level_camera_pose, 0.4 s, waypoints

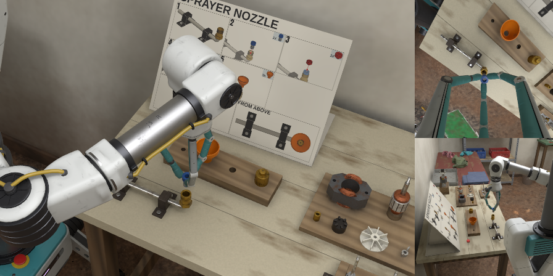R 3 996 837, -1 100 0, 96 1 -30, 15, tips 0 -12 199, 12 8 199, -13 7 199. Camera 1123, 3 73 69, 100 -5 0
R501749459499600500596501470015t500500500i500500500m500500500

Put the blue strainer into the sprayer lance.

R500754459501600500596499470000t500510496i487492495m513493495
